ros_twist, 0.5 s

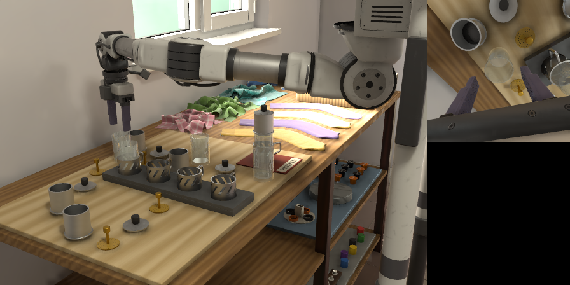R 915 -6 127, 0 0 -100, -94 35 0, 70. Base. Camera -31 996 540, 50 -80 -33, -85 -53 -2

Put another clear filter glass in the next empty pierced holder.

twist: {linear: {x: 0.000, y: -0.001, z: -0.077}, angular: {x: 0.00, y: 0.00, z: 0.00}}
gripper: {position: 0.047}
cmd_vel: {linear: {x: 0.000, y: 0.000}, angular: {z: 0.000}}
